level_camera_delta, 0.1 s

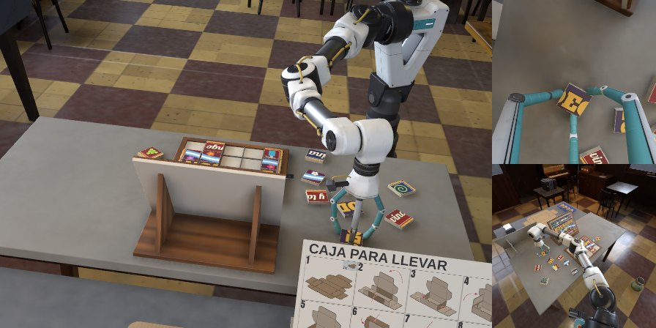R 321 925 1121, 0 100 0, 25 0 97, 55, tips 0 -31 198, 32 17 199, -31 17 199. Base. Camera 936, 3 54 84, 100 -6 0

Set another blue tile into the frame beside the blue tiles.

R500491500500500500485t500508498i483492497m517492496 B500500500
